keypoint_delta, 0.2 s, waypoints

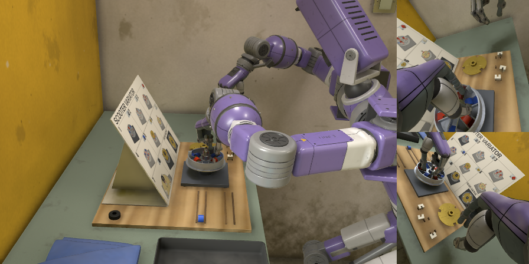R 124 508 1379, 0 100 0, -88 0 -48, 29, tips 15 25 124, 23 69 126, 6 69 125, -10 40 66. L 60 558 1146, 12 99 7, 52 -1 -86, 11, tips 15 -28 124, 15 -66 125, 6 -43 71, -10 -40 65. Base. Camera 657, 1 40 92, 100 -2 0

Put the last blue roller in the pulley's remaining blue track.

R500500500t500500500m500500500r500501500 L497476485499500502500501492t500500500i500500500m500500502r500500501
